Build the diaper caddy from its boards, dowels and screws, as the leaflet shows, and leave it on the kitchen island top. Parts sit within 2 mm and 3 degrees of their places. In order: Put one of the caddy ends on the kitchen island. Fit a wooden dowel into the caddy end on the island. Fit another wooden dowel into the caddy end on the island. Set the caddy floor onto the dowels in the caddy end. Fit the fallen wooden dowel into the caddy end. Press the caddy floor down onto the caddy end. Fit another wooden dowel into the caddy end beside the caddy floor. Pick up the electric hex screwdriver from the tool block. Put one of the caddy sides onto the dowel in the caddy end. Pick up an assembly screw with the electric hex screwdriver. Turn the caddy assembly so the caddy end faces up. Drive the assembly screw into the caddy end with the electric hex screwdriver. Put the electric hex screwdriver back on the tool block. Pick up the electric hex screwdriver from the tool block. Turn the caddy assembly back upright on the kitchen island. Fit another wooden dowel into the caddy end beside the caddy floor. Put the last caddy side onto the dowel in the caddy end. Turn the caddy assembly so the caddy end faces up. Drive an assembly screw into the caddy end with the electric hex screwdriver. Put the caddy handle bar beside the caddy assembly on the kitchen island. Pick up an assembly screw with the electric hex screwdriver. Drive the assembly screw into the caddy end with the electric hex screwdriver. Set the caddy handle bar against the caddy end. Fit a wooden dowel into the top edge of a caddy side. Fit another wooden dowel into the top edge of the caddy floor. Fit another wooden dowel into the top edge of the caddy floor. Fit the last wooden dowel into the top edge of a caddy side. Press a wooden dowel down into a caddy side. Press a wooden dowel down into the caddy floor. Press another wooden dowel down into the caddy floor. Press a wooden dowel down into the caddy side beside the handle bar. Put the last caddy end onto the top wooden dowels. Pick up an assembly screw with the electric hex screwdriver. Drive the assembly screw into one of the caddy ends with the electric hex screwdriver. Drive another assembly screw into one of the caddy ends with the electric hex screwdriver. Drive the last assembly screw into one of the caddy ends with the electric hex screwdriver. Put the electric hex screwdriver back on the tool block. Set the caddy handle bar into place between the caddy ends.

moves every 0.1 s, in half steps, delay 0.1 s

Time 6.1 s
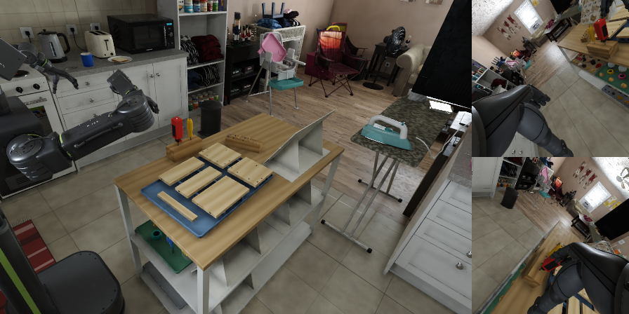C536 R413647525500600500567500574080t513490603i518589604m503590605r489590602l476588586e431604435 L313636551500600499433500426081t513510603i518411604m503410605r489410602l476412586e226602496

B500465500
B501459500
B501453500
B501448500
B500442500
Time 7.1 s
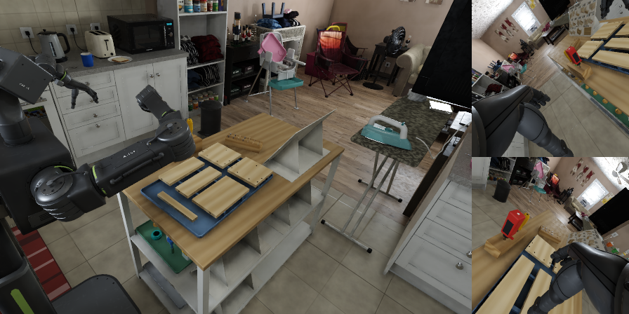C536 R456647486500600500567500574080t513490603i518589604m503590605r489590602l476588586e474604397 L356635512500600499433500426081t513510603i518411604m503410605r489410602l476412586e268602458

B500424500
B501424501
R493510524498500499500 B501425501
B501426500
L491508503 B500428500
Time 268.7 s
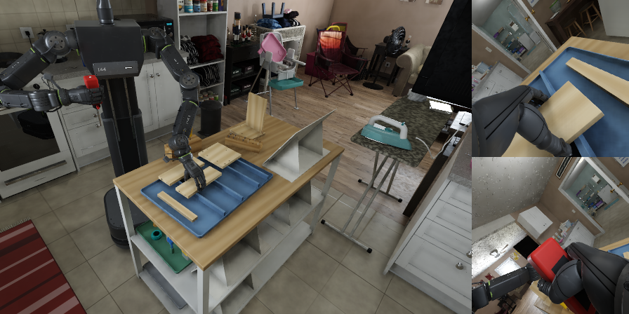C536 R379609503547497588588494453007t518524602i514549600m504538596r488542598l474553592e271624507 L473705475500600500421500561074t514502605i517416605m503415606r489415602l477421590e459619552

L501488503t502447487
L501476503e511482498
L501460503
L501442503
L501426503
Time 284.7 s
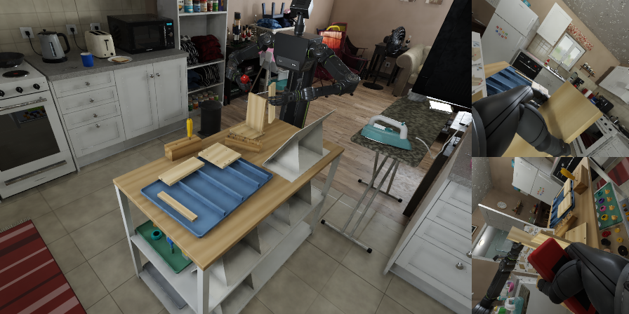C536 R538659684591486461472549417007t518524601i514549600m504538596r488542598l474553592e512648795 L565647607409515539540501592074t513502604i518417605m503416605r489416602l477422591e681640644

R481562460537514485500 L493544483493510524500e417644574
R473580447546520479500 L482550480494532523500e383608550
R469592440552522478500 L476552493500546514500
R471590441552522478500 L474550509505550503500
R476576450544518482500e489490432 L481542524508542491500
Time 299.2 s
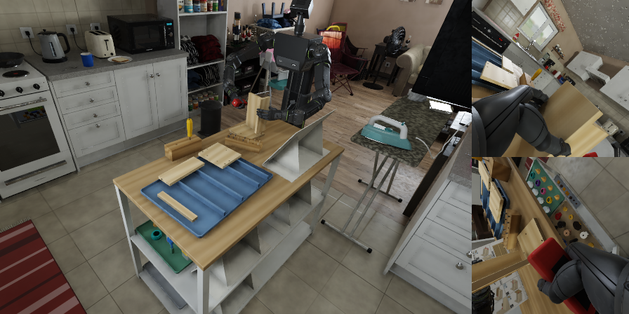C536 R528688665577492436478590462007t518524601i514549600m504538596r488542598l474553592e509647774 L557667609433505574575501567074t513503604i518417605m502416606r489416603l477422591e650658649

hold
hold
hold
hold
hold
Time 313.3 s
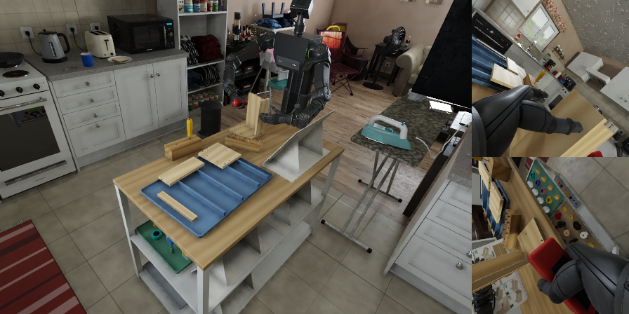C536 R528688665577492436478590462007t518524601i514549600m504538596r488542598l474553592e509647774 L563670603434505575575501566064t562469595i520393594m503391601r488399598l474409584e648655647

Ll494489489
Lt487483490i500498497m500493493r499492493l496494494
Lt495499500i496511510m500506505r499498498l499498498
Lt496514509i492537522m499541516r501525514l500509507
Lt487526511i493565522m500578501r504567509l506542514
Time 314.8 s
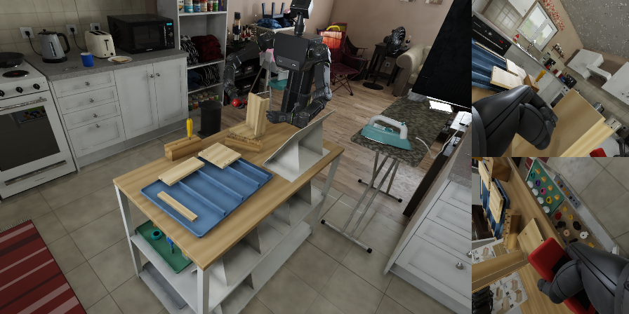C536 R528688665577492436478590462007t518524601i514549600m504538596r488542598l474553592e509647774 L563668603435516574576504565000t518463567i515459605m505463562r492466555l482468550e653653646

L523412509433508473500i500501500
L511400520428510477500e557438467
L495398528427510479500
L484404530428506482500
L476418527428502482500
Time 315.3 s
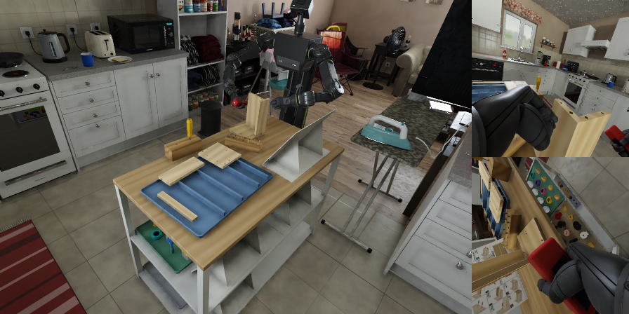C536 R528688665577492436478590462007t518524601i514549600m504538596r488542598l474553592e509647774 L566651605446561558582520554000t518463568i515460605m505463562r492466555l482468550e665641639

L473440528429498480500
L474476531428500477500
L479506534431502477500
L488526535442506479500
L496528531453508484500
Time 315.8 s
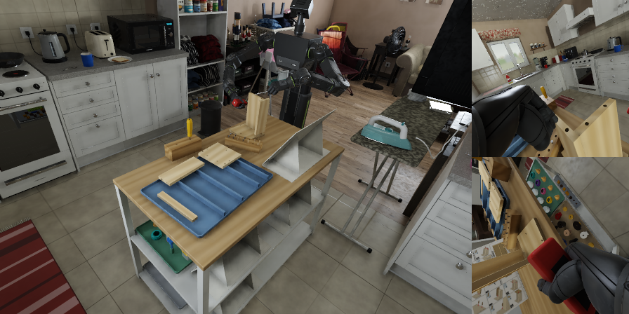C536 R528688665577492436478590462007t518524601i514549600m504538596r488542598l474553592e509647774 L561645610459589518586532539000t518463568i515460604m505463562r492466555l482468550e666634636

L502518526466506489500
L505506518476504493500
hold
hold
hold
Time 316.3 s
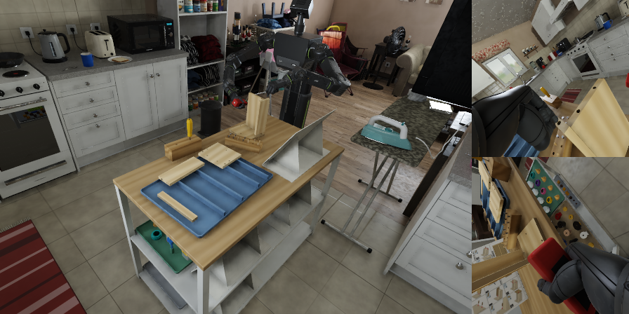C536 R528688665577492436478590462007t518524601i514549600m504538596r488542598l474553592e509647774 L561648613466594499590533529000t518463568i515460604m505463562r492466555l482468550e668634636

L501498503
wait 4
L501500503
L502508501498502499500
L502518501
L502520501
L502518501
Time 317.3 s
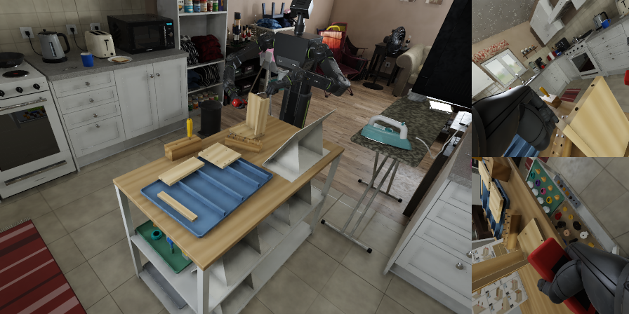C536 R528688665577492436478590462007t518524601i514549600m504538596r488542598l474553592e509647774 L561650613466594499590533528000t518463568i515460604m505463562r492466555l482468550e668635637

L502516501
L502518504
L502522504i500499500
L502530501
L500536500
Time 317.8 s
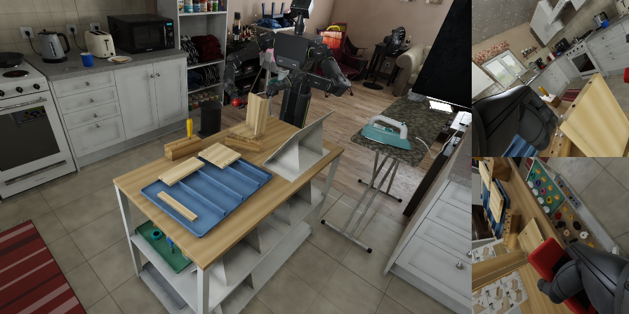C536 R528688666577492436478590462007t518524601i514549600m504538596r488542598l474553592e509647774 L562652613465594499590534528000t518463568i515460605m505463562r492466555l482468550e668636637

L498538499
L500540500i499500500
L500544500
L500546500
L498544499
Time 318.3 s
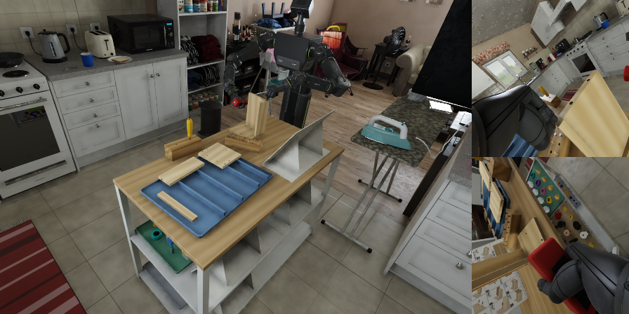C536 R529687666577492436478590462007t518524601i514549600m504538596r488542598l474553592e509647774 L562654613464593498589535528000t518463568i514458605m505463562r492466555l482468550e668637638

L498542499
hold
Li500503499
L497540498
Li500504499
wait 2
L497544498i500504498
L497546498i501505498
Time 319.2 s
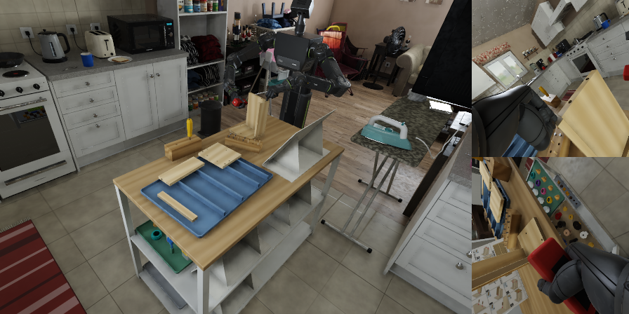C536 R529687666577492436477590462007t518524601i514549600m504538596r488542598l474553592e509647774 L562655613463593498589536528000t518463568i514457606m505463562r492466555l482468550e669637638

hold
Li501505498
Li501506498
L495546497i501507498
hold
hold
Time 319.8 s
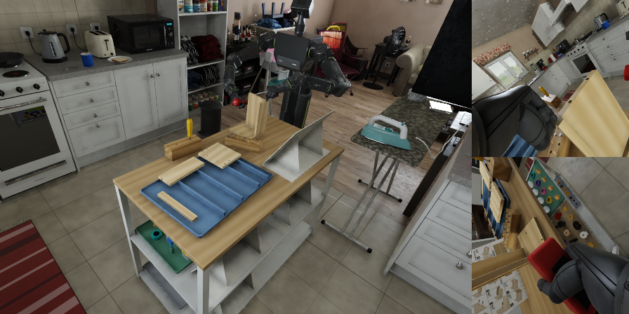C536 R529687666577492436477590462007t518524601i514549600m504538596r488542598l474553592e509647774 L562655613463593498589536528000t518463568i514457605m505463562r492466555l482468550e669637638

L497516498i501508497
L497490498
L497474498i501508497
L498462499i501507497
L504450505i500501500
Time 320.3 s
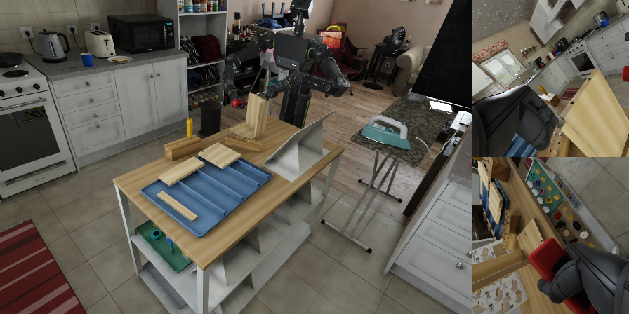C536 R528688665577492436478590462007t518524601i514549600m504538596r488542598l474553592e509647774 L561652612466594499590533528000t518463568i515465603m505463562r492466555l482468550e668636637

L507450507i499496502
L504466505i499495502
L501482503
hold
hold
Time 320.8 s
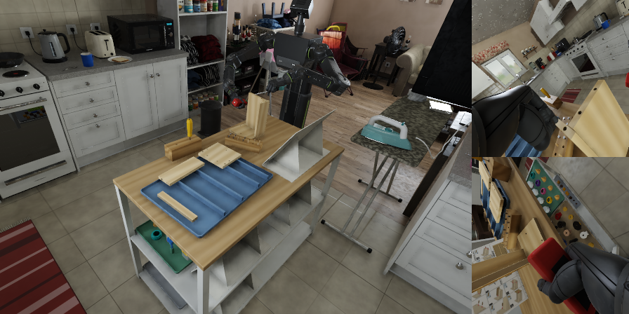C536 R528688665577492436478590462007t518524601i514549600m504538596r488542598l474553592e509647774 L561646613466594499590533528000t518463568i515461604m505463562r492466555l482468550e667633636

hold
hold
hold
hold
hold
hold
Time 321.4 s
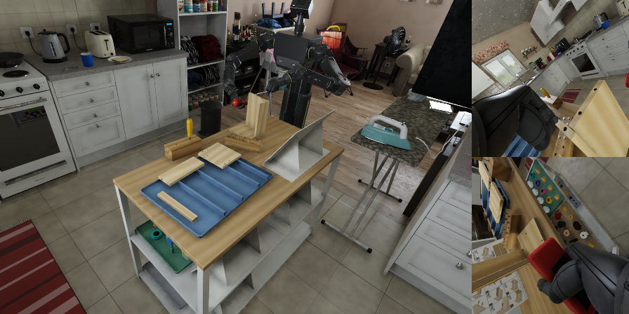C536 R528688665577492436478590462007t518524601i514549600m504538596r488542598l474553592e509647774 L561646613466594499590533528000t518463568i515461604m505463562r492466555l482468550e667633636

hold
Lt500500501i500497501
Lt500501513i499486504m500500508
Lt498514531i500469504m499493525
Lt496537535i503457501m499470540
Lt496542524i504462498m500449534
Lt497536508i505474496m501458519l501500500
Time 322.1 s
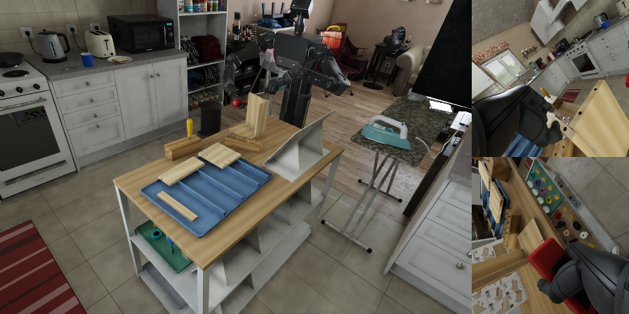C536 R528688665577492436478590462007t518524601i514549600m504538596r488542598l474553592e509647774 L561646613466594499590533528048t514491604i516422607m504439602r492466555l482468550e667633636

Lm501472503
Lt499508498m501489499
hold
hold
hold
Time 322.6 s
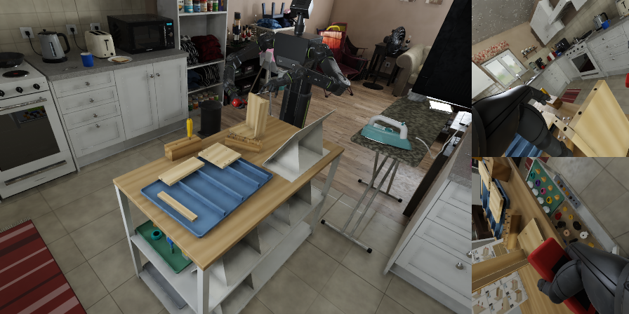C536 R528688665577492436478590462007t518524601i514549600m504538596r488542598l474553592e509647774 L561646613466594499590533528081t512510603i519411604m505410605r492466555l482468550e667633636

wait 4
R508492523
R517486546
R527480577
R532474598
R537472611
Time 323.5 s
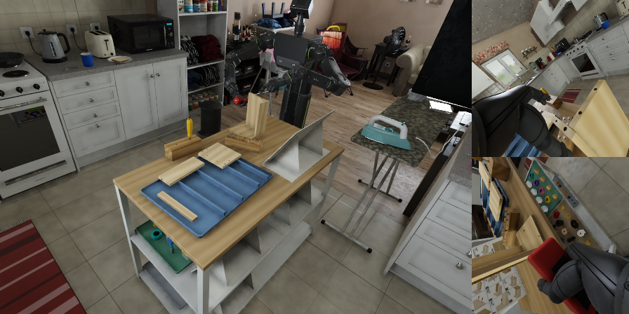C536 R532685675576492436477590462007t518524601i514549600m504538596r488542598l474553592e507644785 L561646613466594499590533528081t512510603i519411604m505410605r492466555l482468550e667633636

R540470615
R540470615
R541470613
R541470613
R540470611
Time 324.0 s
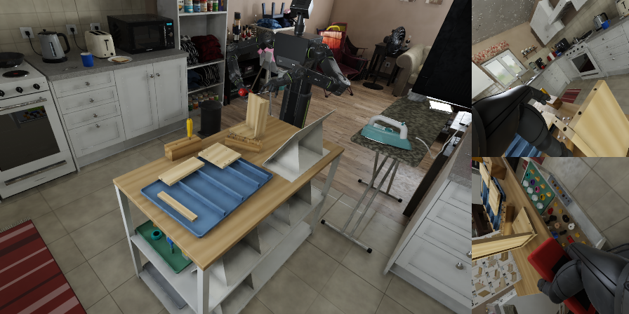C536 R540679700576493436477590462006t518524601i514549600m504538596r488542598l474553592e508633807 L561646613466594499590533528081t512510603i519411604m505410605r492466555l482468550e667633636

R534474594
R526482571
R516488540
hold
R504496505
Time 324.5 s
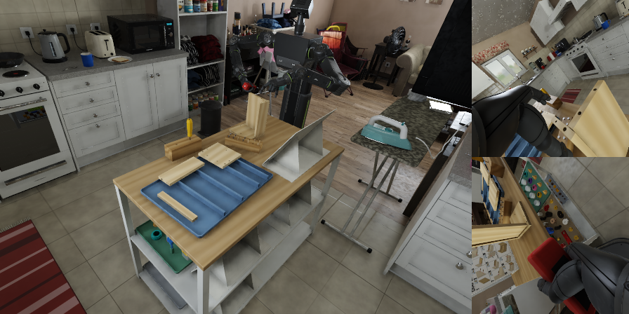C536 R545676713576492436477590462006t518524601i514549600m504538596r488542598l474553592e511625818 L561646613466594499590533528081t512510603i519411604m505410605r492466555l482468550e667633636

hold
hold
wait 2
R501500503
hold
R503500502
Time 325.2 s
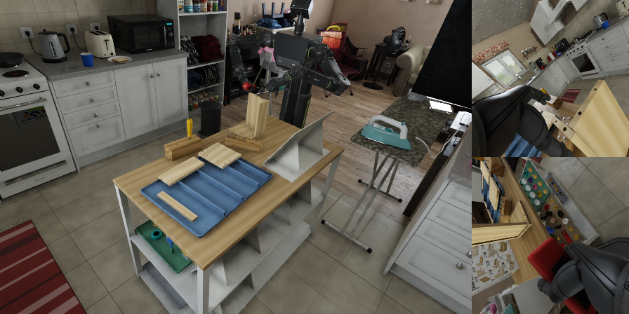C536 R545676713577492436478590462006t518524601i514549600m504538596r488542598l474553592e511625818 L561646613466594499590533528081t512510603i519411604m505410605r492466555l482468550e667633636

hold
hold
hold
hold
B500499502
B500496507
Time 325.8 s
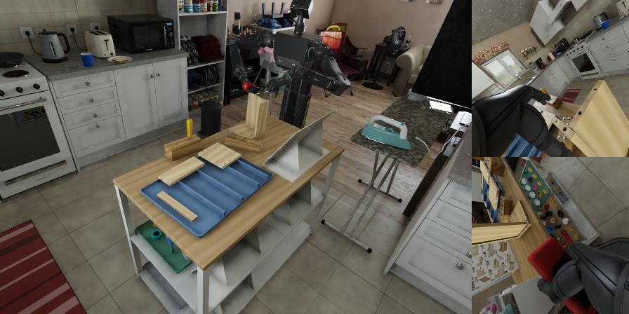C536 R545676713577492436478590462006t518524601i514549600m504538596r488542598l474553592e511625818 L561646613466594499590533528081t512510603i519411604m505410605r492466555l482468550e667633636

B499492514
B499487521
B499483527
B499479534
B499476541
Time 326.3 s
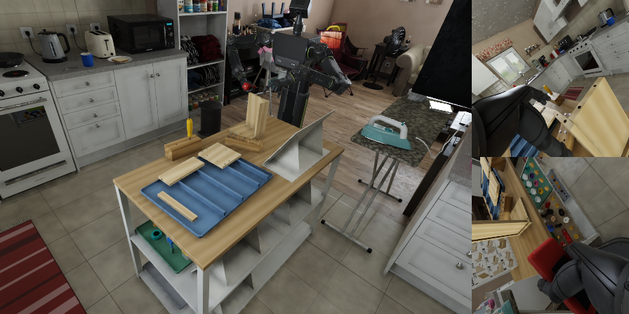C536 R544676712581492442480590460006t518524601i514549600m504538596r488542598l474553592e501625813 L567646613466594497588533535081t512510603i519411604m505410605r492466555l482468550e672633645

B499472548
B499468553
B499464559
B499462564
B499459569
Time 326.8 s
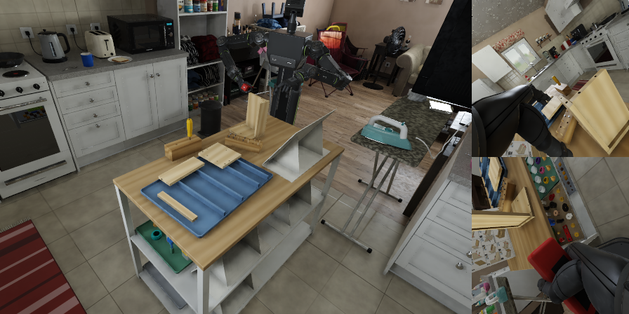C536 R542676709590492458488590457006t518524601i514549600m504538596r488542598l474553592e479625799 L583646616467594490580533551081t512510603i519411604m505410605r492466555l482468550e680633668

B499456572
B499454576
B500452580
B500450583
L500500500 B500449585
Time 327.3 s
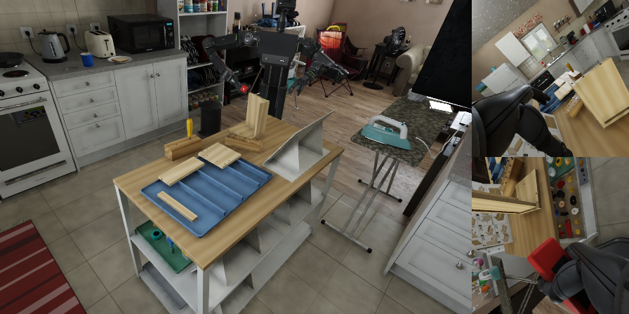C536 R539676703598492484500590456006t518524601i514549600m504538596r488542598l474553592e453625772 L604646625471594482563533570081t512510603i519411604m505410605r492466555l482468550e683633702

B500449586
B500448587
B500447588
B500447588
B500448587
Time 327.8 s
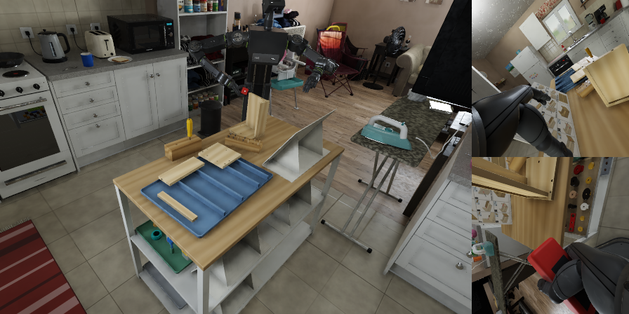C536 R538676696598492516514590458006t518524601i514549600m504538596r488542598l474553592e435625734 L624646642478594474538533587081t512510603i519411604m505410605r492466555l482468550e674633740

B499449586
B499450584
B500451581
R499498502 B500453578
B499455575
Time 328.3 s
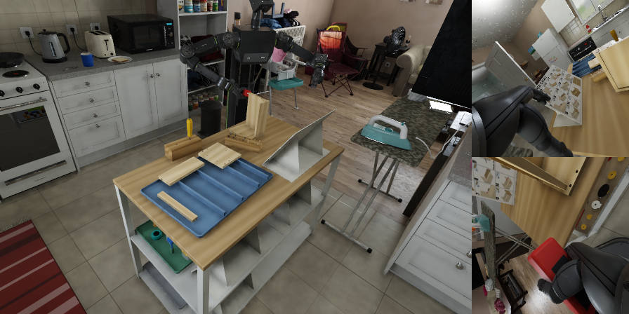C536 R539676689589492545526590464006t518524601i514549600m504538596r488542598l474553592e430625695 L638646663487594468510533594081t512510603i519411604m505410605r492466555l482468550e656633772

B499458571
B499460567
B499463562
B499466556
B499470550
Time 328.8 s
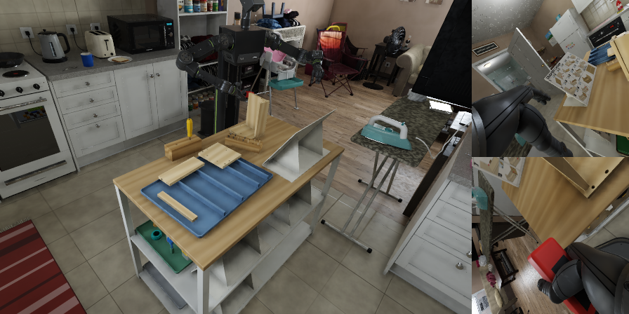C536 R541676683575492565534590472006t518524601i514549600m504538596r488542598l474553592e434625664 L643646683496594466486533593081t512510603i519411604m505410605r492466555l482468550e636633792

B499474544
B499478538
B499481531
B499485524
B499489517
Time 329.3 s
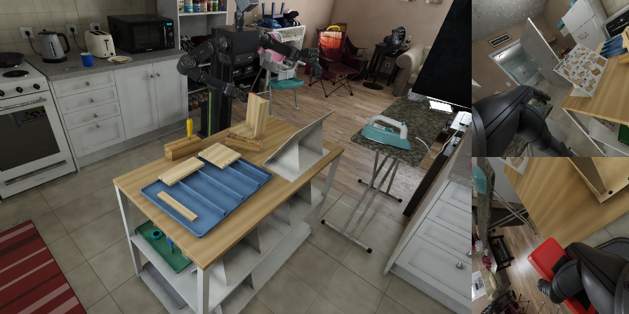C536 R544676681565492575538590477006t518524601i514549600m504538596r488542598l474553592e439625648 L645646695500594466473533591081t512510603i519411604m505410605r492466555l482468550e622633801

B500494511
B500496503
B498490491
B494476476
B491462463
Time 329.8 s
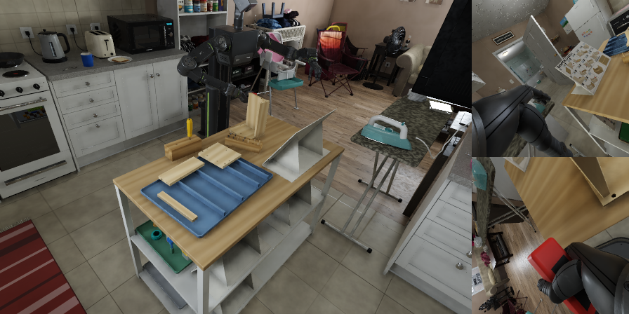C536 R542676679565493576537590477006t518524601i514549600m504538596r488542598l474553592e433625644 L643647694500594466472533590081t512510603i519411604m505410605r492466555l482468550e618633796

B488452453
B487446447
B486446447
B488451452
B490461461
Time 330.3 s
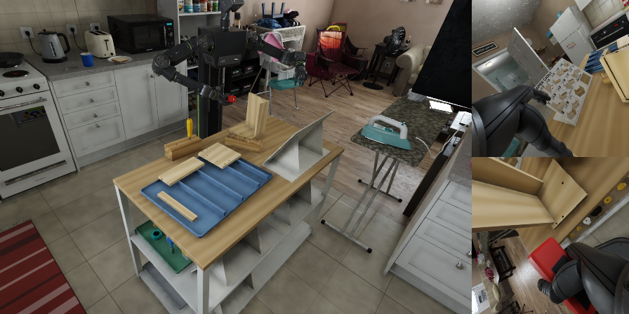C536 R502676658577492564534590471006t518524601i514549600m504538596r488542598l474553592e391625645 L604646655495594467489532594081t512510603i519411604m505410605r492466555l482468550e600633761

B494474474
B497488488
hold
hold
hold
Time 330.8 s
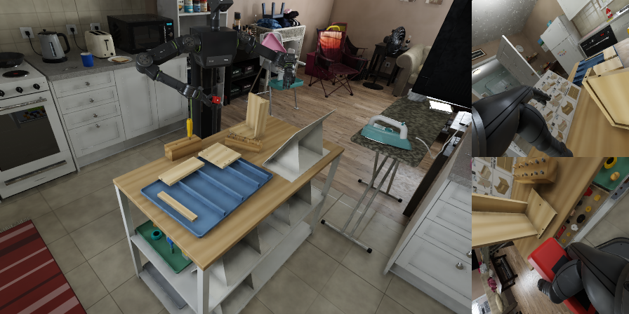C536 R489676653581492559531590469006t518524601i514549600m504538596r488542598l474553592e380625646 L591646644493594467495533594081t512510603i519411604m505410605r492466555l482468550e594633753

hold
hold
hold
hold
hold
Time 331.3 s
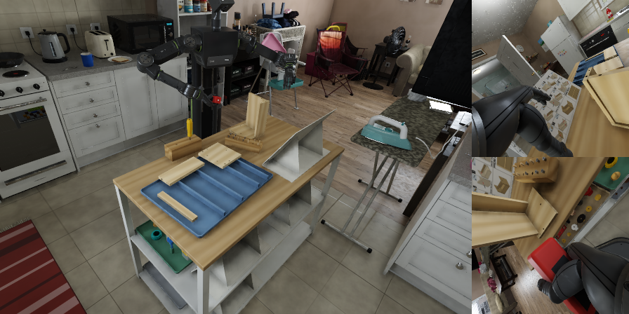C536 R489676653581492559531590469006t518524601i514549600m504538596r488542598l474553592e380625646 L590646644493594467495533594081t512510603i519411604m505410605r492466555l482468550e594633752

hold
hold
hold
R499500502 L499500502
R499508502e501510498 L499508502e499510497
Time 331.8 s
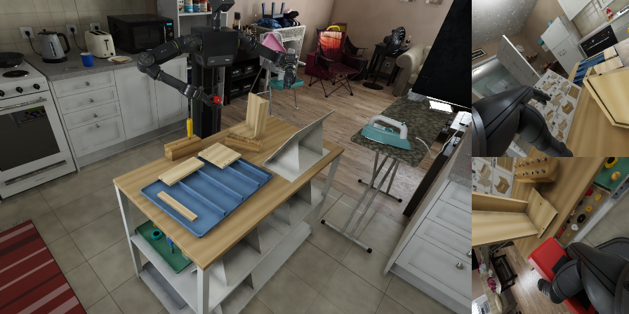C536 R489676653581492559531590469006t518524601i514549600m504538596r488542598l474553592e380625646 L590646644493594467495533594081t512510603i519411604m505410605r492466555l482468550e594633752

R499524502e500526500 L499524502e499526497
R499542502e500544500 L499544502e498542499
R499558502e503556499 L499558502e497554501
R499560502e503556499 L501560503e497556501
R499552502e501550498 L499552504e500552500
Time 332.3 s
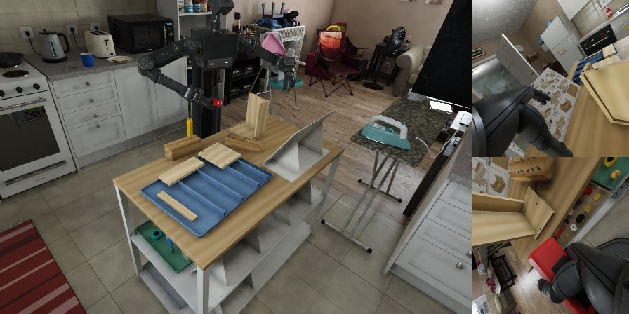C536 R489684653581492559531590469006t518524601i514549600m504538596r488542598l474553592e380634646 L590654644493594467495533594081t512510603i519411604m505410605r492466555l482468550e594642752

R498548503e500550500 L499550504e500550500
R498546503e500548500 L498548503e501550498
R498548503e500550500 L499550502e499552497
R499544502e501548498 L499544502e501550496
R497534501e498540499 L499534502e502546494
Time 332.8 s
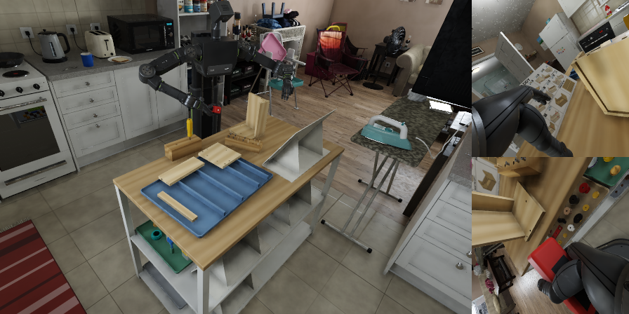C536 R489695654581492559531590469006t518524601i514549600m504538596r488542598l474553592e380645646 L591665644493594467495533594081t512510603i519411604m505410605r492466555l482468550e594652753

hold
hold
hold
R499500502
hold
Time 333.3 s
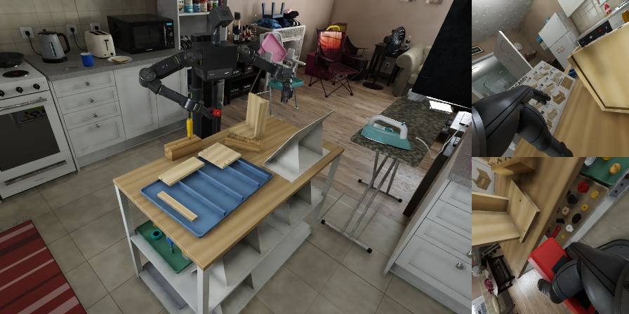C536 R489698654581492559531590469006t518524601i514549600m504538596r488542598l474553592e379647646 L590668644493594467495533594081t512510603i519411604m505410605r492466555l482468550e594656752

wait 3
R499498502
hold
hold
L480494486508500506500t500492501i500505501m500504500
L463484469518500510500t500486501i500511501m500509500
L443454453534498507500t500483501i500514501m500513500
L431426445544494504500t500485500i501512500m500513500e497428367
